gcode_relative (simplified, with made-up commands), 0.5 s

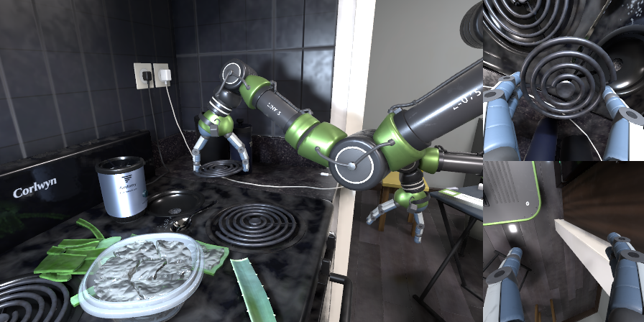R 227 -218 760, 29 1 -96, 96 2 29, 126, tips 0 -75 146, 12 74 147, -12 74 147. L 690 57 1008, -6 -2 -100, 94 34 -6, 118, tips 0 68 146, 12 -67 147, -12 -67 147. Camera 347 693 1254, 39 -87 -31, -92 -40 -3

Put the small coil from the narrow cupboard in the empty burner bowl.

T1 G91 G1 X0.1 Y0.3 Z0.1
T2 G91 G1 X75.4 Y44.2 Z-44.7 A-1.4 B2.2 C-1.2 S102.9
